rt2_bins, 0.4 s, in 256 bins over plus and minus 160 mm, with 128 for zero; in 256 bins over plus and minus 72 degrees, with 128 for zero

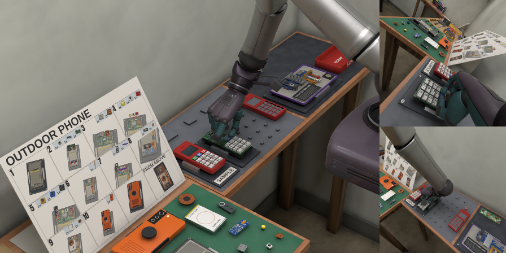R 483 63 33, 0 7 -100, 5 100 7, 4, tips 18 33 107, 18 58 109, 7 45 64, -10 41 58, -21 41 52. Base. Camera -335 1189 1071, 52 -62 -58, -78 -63 -2

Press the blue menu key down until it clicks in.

0 128 128 128 128 128 128 228 127 125 128 128 133 129 128 128 131 128 128 129 128 127 129 128 128 128
